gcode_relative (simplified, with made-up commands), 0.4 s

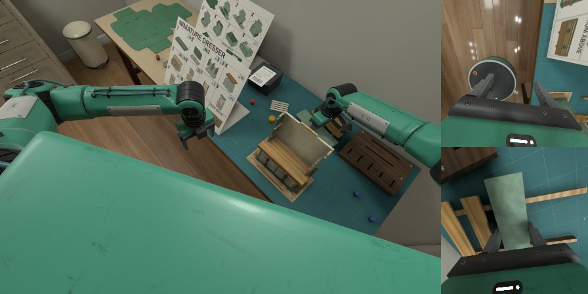R 690 -215 22, 0 0 -100, -76 65 0, 56. L 423 203 142, 0 0 -100, 77 -64 0, 90. Base. Camera 117 21 751, 44 15 -89, 32 -95 0

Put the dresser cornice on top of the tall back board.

T1 G91 G1 X-1.0 Y0.3 Z53.3 A0.0 B0.0 C0.0 S46.4
